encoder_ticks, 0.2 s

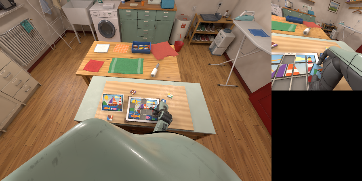R joints -17 -10 109 13 -60 11, 481 208 57, -7 33 -94, 98 18 0, 24, tips 22 26 129, 22 85 131, 8 54 76, -14 51 67. Torso joints 744. Base. Head 46 55. Camera 80 52 912, 39 41 -82, 72 -69 0
1854,1939,3285,2200,1363,2169,24,22,26,129,22,85,131,8,54,76,-14,51,67,744,0,0,2048,2572,2679

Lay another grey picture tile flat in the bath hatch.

1765,1935,3288,2061,1387,2380,9,23,36,126,24,74,127,8,54,76,-13,51,68,744,0,0,2048,2571,2679
